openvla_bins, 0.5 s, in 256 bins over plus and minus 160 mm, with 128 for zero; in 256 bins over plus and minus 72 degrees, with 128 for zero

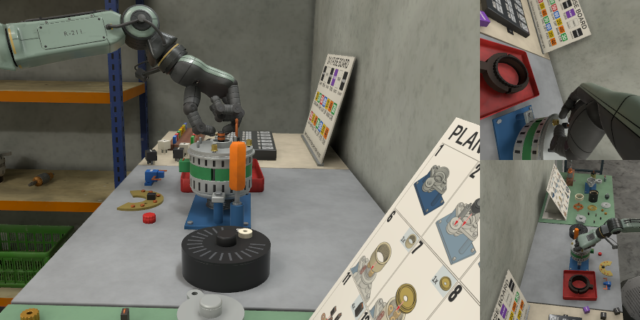R -38 -49 914, 23 96 -15, 89 -15 43, 6, tips 22 38 128, 24 73 130, 8 53 86, -13 48 77. Base. Camera 323, 2 -97 -25

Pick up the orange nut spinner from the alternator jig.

128 122 126 128 128 128 17 128 128 128 128 128 128 128 128 130 128 128 129 128 128 128
